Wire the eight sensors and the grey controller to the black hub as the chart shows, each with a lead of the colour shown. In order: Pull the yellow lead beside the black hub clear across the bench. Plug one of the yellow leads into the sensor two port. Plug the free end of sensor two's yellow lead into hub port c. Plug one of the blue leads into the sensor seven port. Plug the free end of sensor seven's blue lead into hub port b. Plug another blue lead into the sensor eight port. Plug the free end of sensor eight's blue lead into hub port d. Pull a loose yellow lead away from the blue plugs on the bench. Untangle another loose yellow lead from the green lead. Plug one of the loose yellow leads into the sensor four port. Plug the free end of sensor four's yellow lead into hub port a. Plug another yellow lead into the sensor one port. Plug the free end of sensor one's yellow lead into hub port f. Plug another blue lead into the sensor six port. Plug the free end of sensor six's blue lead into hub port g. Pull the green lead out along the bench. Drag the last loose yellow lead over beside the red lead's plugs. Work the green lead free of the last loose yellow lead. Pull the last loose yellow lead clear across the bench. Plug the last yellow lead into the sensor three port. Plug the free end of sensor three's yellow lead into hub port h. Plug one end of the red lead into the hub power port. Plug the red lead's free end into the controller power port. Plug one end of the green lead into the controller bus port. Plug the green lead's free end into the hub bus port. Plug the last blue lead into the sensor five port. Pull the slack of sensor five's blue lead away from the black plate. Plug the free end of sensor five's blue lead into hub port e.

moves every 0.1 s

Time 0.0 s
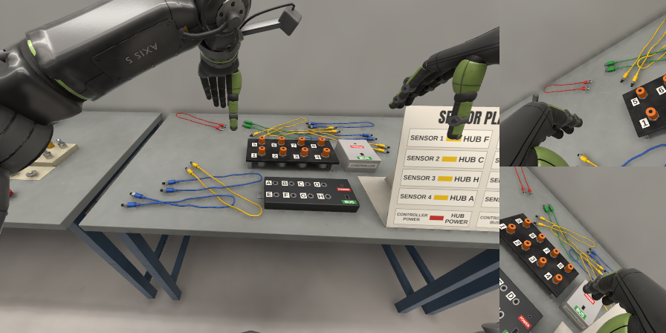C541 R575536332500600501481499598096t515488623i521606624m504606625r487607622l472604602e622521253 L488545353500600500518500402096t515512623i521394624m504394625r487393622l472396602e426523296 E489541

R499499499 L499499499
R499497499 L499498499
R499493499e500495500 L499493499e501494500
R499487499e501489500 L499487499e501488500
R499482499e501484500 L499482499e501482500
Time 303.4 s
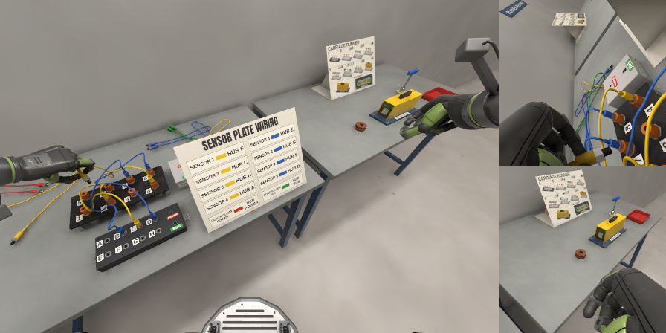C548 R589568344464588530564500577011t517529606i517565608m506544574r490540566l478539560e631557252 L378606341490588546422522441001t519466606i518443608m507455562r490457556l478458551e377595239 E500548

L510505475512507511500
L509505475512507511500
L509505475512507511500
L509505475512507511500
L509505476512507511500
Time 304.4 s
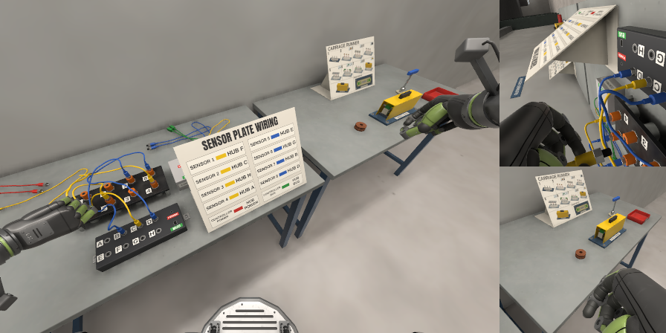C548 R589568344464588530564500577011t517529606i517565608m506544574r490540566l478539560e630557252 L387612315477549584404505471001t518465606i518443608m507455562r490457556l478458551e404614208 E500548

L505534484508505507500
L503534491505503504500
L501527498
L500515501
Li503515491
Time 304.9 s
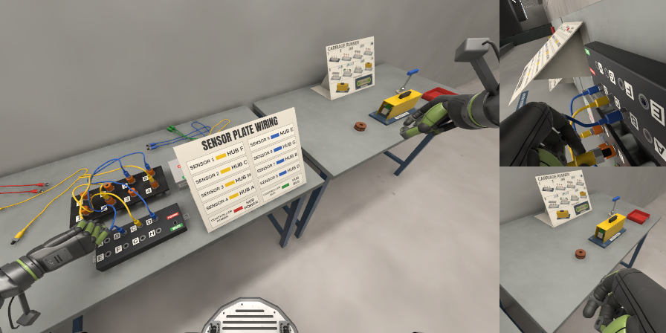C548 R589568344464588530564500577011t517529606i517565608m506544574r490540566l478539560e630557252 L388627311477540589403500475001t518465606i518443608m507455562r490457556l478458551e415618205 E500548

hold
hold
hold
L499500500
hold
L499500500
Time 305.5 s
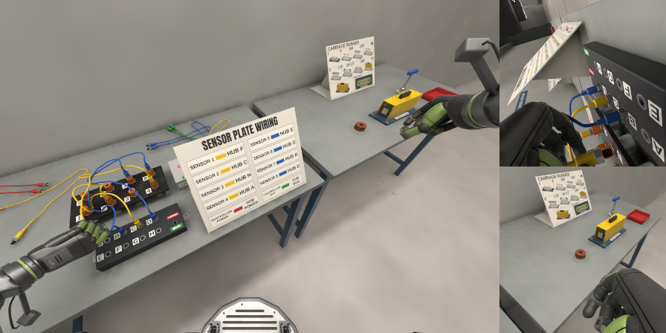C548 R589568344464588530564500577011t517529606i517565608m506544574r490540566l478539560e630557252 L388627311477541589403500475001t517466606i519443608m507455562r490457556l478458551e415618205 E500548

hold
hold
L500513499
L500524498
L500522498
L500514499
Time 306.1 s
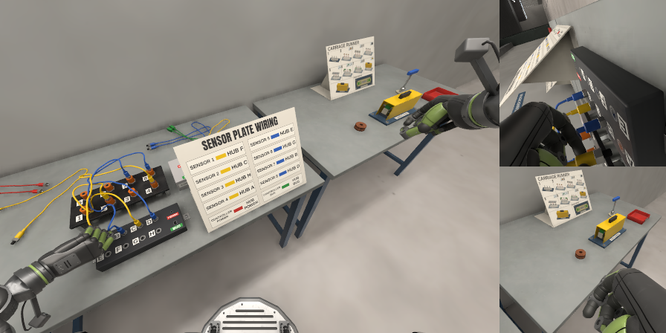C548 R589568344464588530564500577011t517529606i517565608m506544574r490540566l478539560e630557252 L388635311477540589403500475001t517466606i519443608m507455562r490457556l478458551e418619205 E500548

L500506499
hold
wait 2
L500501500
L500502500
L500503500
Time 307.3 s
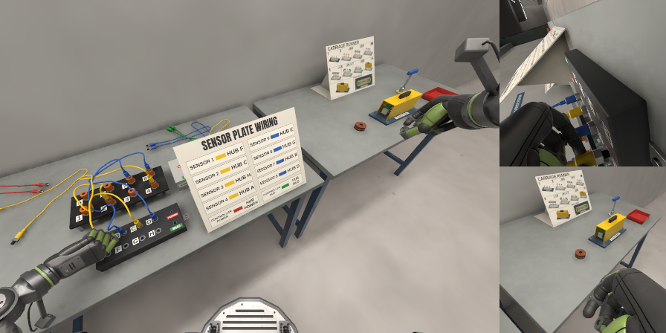C548 R589569344464588530564500577011t517529606i517565608m506544574r490540566l478539560e630557252 L388638311477540589403500475001t517465606i519443608m507455562r490457556l478458551e419620205 E500548

hold
L496502499t503482489i503518488
L494502499t504478486i504522485
Lt504477485i505522484
L496504499
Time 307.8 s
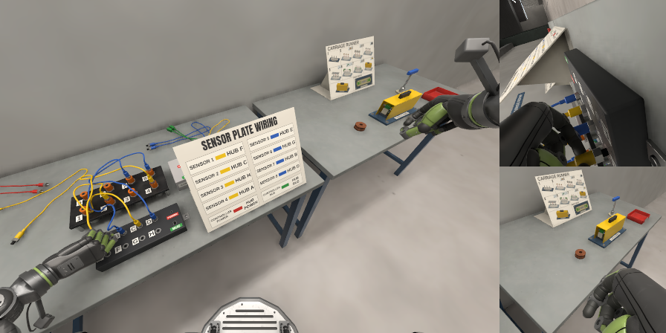C548 R589569344464588530564500577011t517529606i517565608m506544574r490540566l478539560e630557252 L387638311478540589403501475001t517465606i518443608m507455562r490457556l478458551e418620206 E500548

L497507500
L497509500
L497511499
L498513499
L497513499
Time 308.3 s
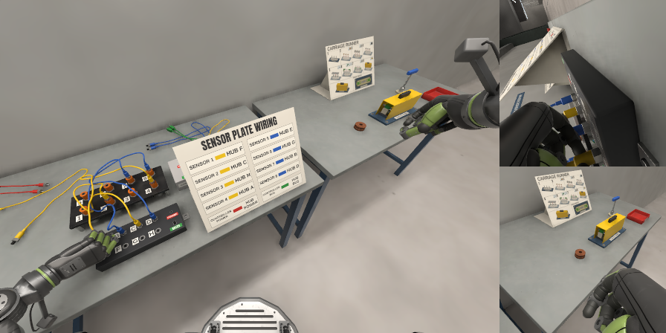C548 R589569344464588530564500577011t517529606i517565608m506544574r490540566l478539560e629557252 L387640311478540589403501475001t517465606i518443608m507455562r490457556l478458551e419620206 E500548

L497511499
hold
hold
L497506499t503483490i504518489
L498502499t501494497i501507497
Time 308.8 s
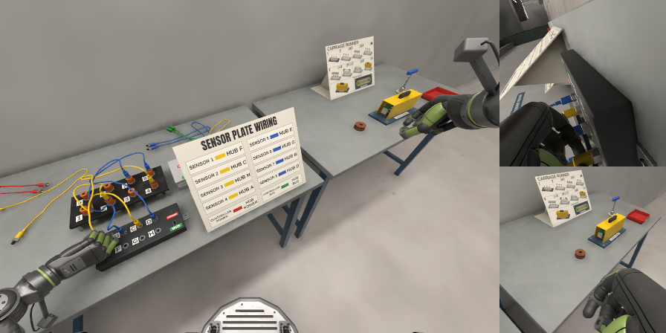C548 R589569344464588530564500577011t517529606i517565608m506544574r490540566l478539560e629557253 L387641311478540589403501475001t516464606i518442608m507455562r490457556l478458551e418620206 E500548

Lt500501500i500499500
L498502500t500504501i500497500
L498502500t500505501i500496500
Lt500507500i499494499m500501505r500502503l501502503
Lt501503500i499494499m500502507r500501503l501503504
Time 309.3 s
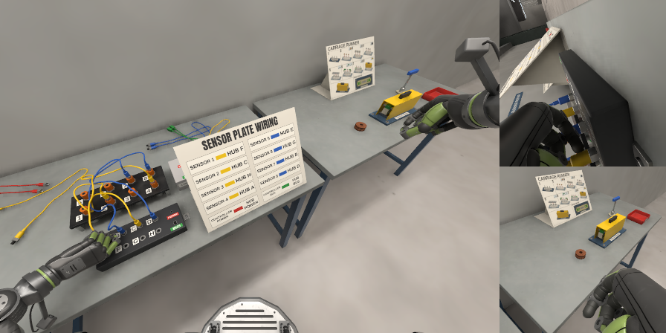C548 R589568344464588530564500577011t517529606i517565608m506544574r490540566l478539560e630557252 L387641310477541589403500475011t516471606i518436608m507456565r490458558l478459553e419620206 E500548

Li499497499m500502507r500502506l500501503
L500498498t501501500i500498500m500500506r500501503l500500502
L502490489m499500505l500500502
L505480480r500500502
L506467478l500500502
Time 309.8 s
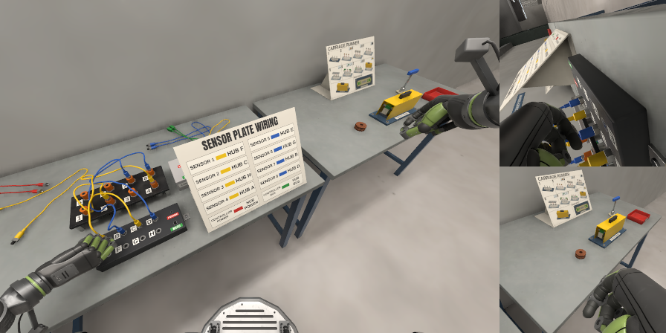C548 R589568344464588530564500577011t517529606i517565608m506544574r490540566l478539560e630557252 L389635305477541588403500475013t517473606i517433608m506457574r490459562l478460556e421618202 E500548

L505456482r500500502
L506450491498500500500r500500502l501500502
L508450501496500499500r500500502
L516458516491500497500
L523468528485501496500r500501501l500501501
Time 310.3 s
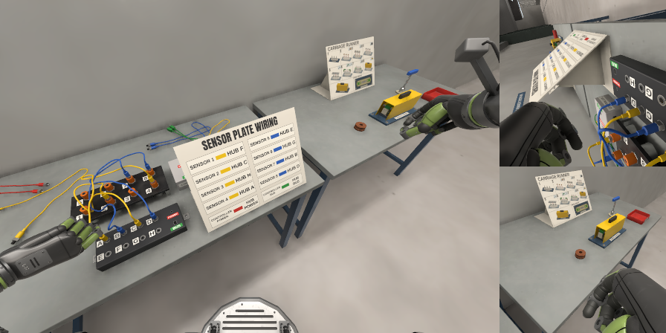C548 R589568344464588530564500577011t517529606i517565608m506544574r490540566l478539560e630557252 L395611306478550584403500475013t517473606i517432608m506457574r490459565l479460559e411612197 E500548

L525476532483501496500r500501501
L523484530482500495500
L518489526482500495500
L513492521482500495500
L510495517482500495500
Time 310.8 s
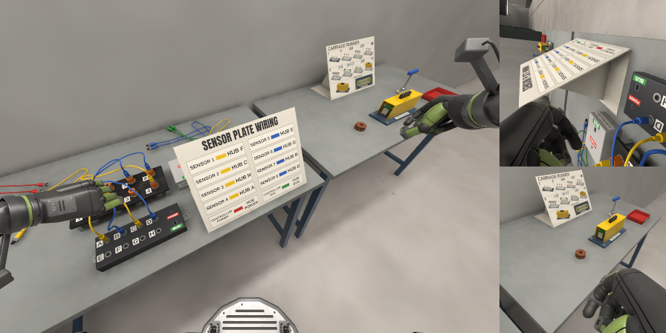C548 R589568344464588530564500577011t517529606i517565608m506544574r490540566l478539560e630557252 L406605319484577561403499476013t517473606i517432608m506457574r490460566l478461559e383599218 E500548

L508497515482500496500
L506498514483500496500
L506498514483500495500
L505498513482500495500
L502498512482500496500
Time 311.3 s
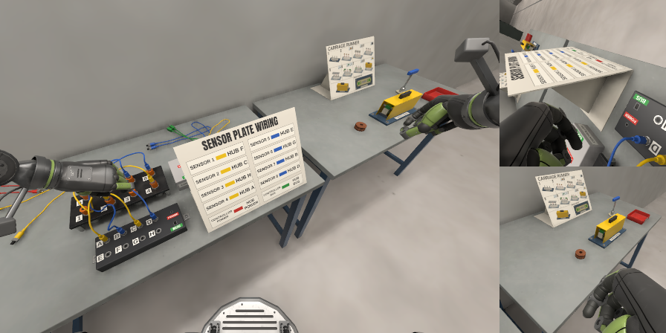C548 R589568344464588530564500577011t517529606i517565608m506544574r490540566l478539560e630557252 L410605325491595531403499477013t517473606i517432608m506457574r490460566l478461559e369579238 E500548

L496498509483500495500e493472530
L491498506483500495500e501494528
L486499503483500495500
L483499500483500496500
L485498499486501497500
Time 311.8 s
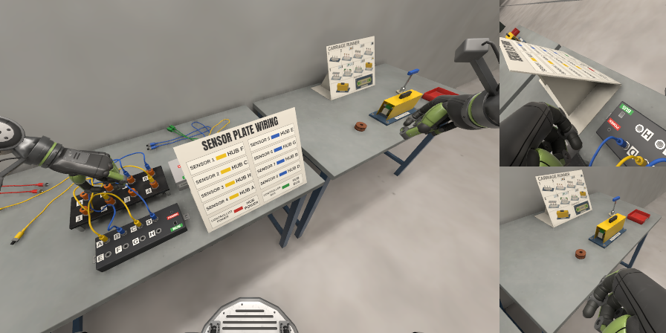C548 R589569344464588530564500577011t517529606i517565608m506544574r490540566l478539560e630557252 L403605327500600499403499477013t517473606i517432608m506457574r490460566l478461559e369574253 E500548

L489498499490501498500
L494499499495500499500
hold
L501499498500500500500
hold
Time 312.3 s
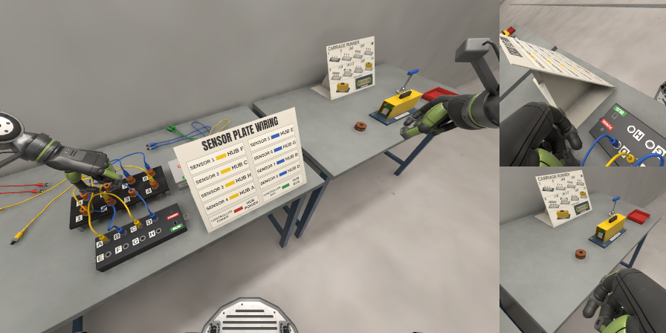C548 R589569344464588530564500577011t517529606i517565608m506544574r490540566l478539560e630557251 L401605326501600492403500478013t517473606i517432608m506457574r490460566l478461559e370575257 E500548

L500499499
B498504499
B496511497
B493518494
B490526492
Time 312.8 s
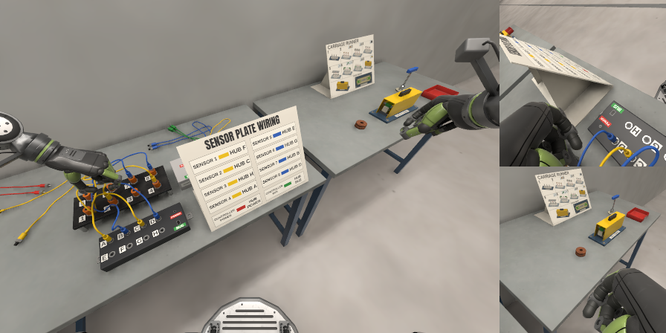C548 R589569344464588530564500577011t517529606i517565608m506544574r490540566l478539560e630557252 L401604326501600492403499478013t517473606i517432608m506457574r490460566l478461559e370575256 E500548

B486533490
B484540487
B482545485
B480550484
B478555483
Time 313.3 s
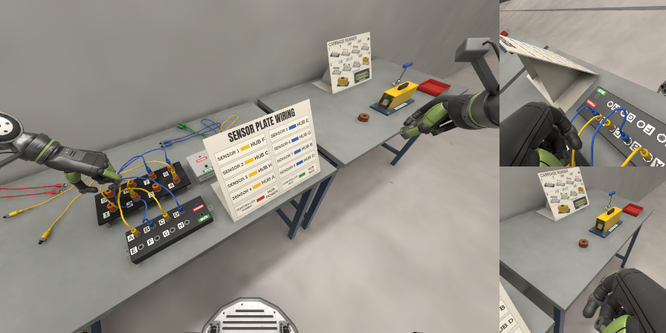C548 R589569344464588530564500577011t517529606i517565608m506544574r490540566l478539560e633557253 L401605326501600492403499478013t517473606i517432608m506457574r490460566l478461559e372575257 E500548

B477559482
B476562480
B476564480
B475564480
B475564480
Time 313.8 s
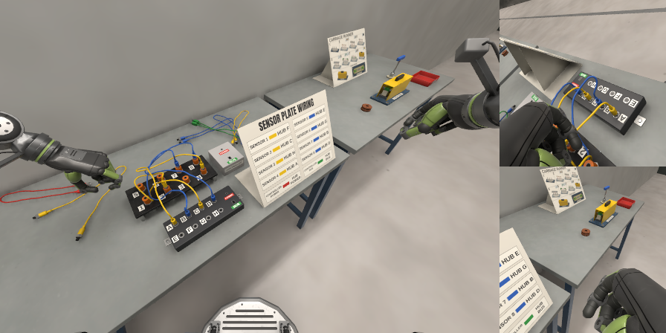C548 R589569344464588530564500577011t517529606i517565608m506544574r490540566l478539560e634557254 L401605326501600492403500478013t517473606i517432608m506457574r490460566l478461559e374575257 E500548

B475564479
B476563480
B476560481
B478557482
B480552483
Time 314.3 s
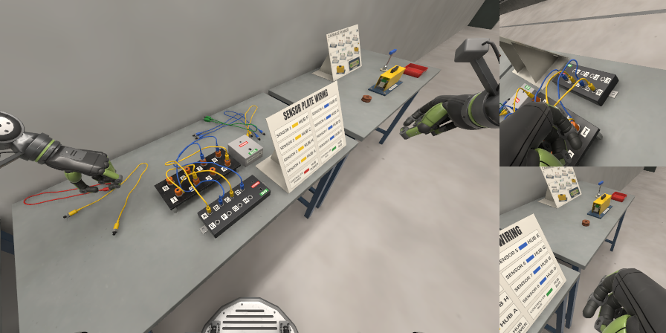C548 R589568344464588530564500577011t517529606i517565608m506544574r490540566l478539560e634557254 L402605327501600492403500478013t517473606i517432608m506457574r490460566l478461559e373576258 E500548

B481547485
B483541487
B486535489
B489528491
B492521493
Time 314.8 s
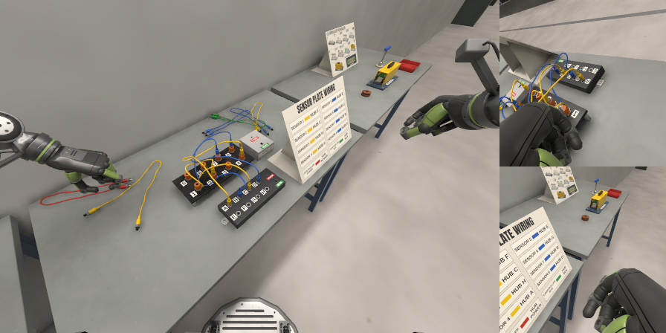C548 R590568344464588530564500577011t517529606i517565608m506544574r490540566l478539560e633557253 L402605326502600492403500478013t517473606i517432608m506457574r490460566l478461559e372575257 E500548

B494514496
hold
hold
hold
hold
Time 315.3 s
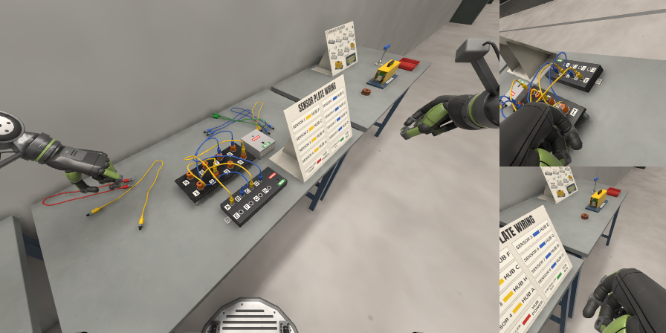C548 R589569344464588530564500577011t517529606i517565608m506544574r490540566l478539560e630557251 L401605326501600492403499478013t517473606i517432608m506457574r490460566l478461559e370575257 E500548

hold
hold
hold
hold
hold
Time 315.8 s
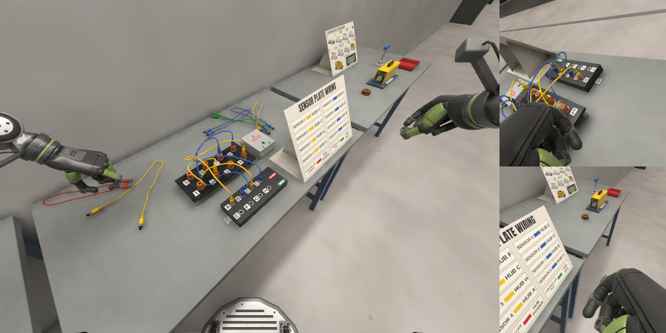C548 R589568344464588530564500577011t517529606i517565608m506544574r490540566l478539560e631557251 L401605326501600492403500478013t517473606i517432608m506457574r490460566l478461559e370575257 E500548

L501509504496500499500
L501519509491500498500
L502527514487500497500
L503532516485500497500
L503534516485501497500
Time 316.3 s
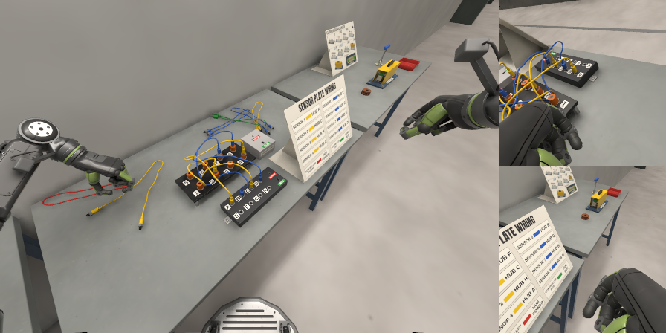C548 R589569344464588530564500577011t517529606i517565608m506544574r490540566l478539560e631557251 L403618332506596471402500478013t517473606i517432608m506457574r490460566l478461559e377583269 E500548

L503535515485501497500
L504539510487500497500
L503541505490500498500
L502535500
L501525496499500500500
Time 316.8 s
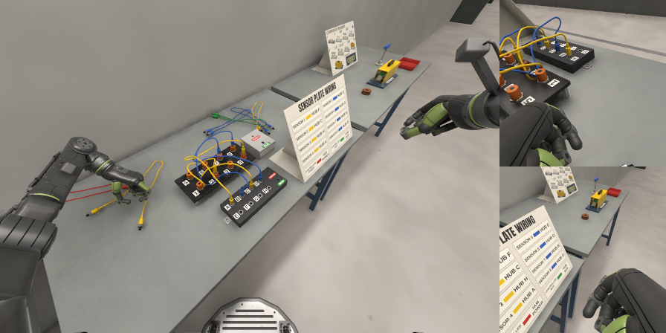C548 R589569344464588530564500577011t517529606i517565608m506544574r490540566l478539560e630557251 L404638335510588454402500478013t517473606i517432608m506457574r490460566l478461559e390588284 E500548

L500513496
L500503498
hold
hold
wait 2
L500499498
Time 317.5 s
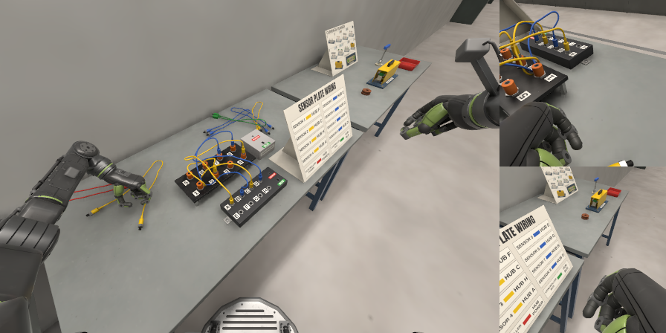C548 R589569344464588530564500577011t517529606i517565608m506544574r490540566l478539560e630557251 L404640335510588454402500478013t517473606i517432608m506457574r490460566l478461559e391589284 E500548

hold
hold
hold
L501505494
L502511488
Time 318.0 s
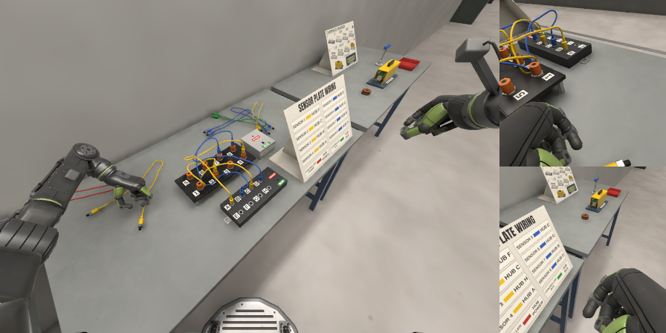C548 R589569344464588530564500577011t517529606i517565608m506544574r490540566l478539560e630557251 L404642333510588454402500478013t517473606i517432608m506457574r490460566l478461559e391590282 E500548

L501516483
L501518483
L501515487
L501509493
L501503497
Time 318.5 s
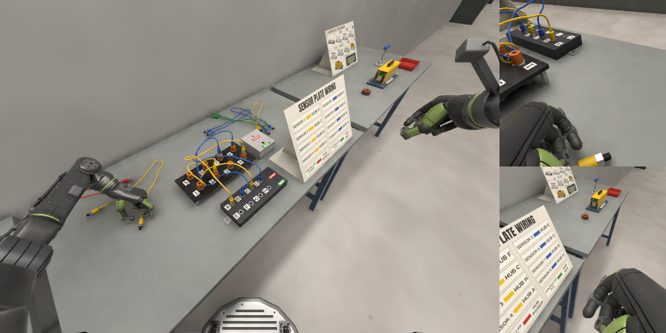C548 R589569344464588530564500577011t517529606i517565608m506544574r490540566l478539560e630557251 L405650327510588454402500478013t517473606i517432608m506457574r490460566l478461559e389594276 E500548

hold
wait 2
L500500499
L499502499
L499504499
L500504499
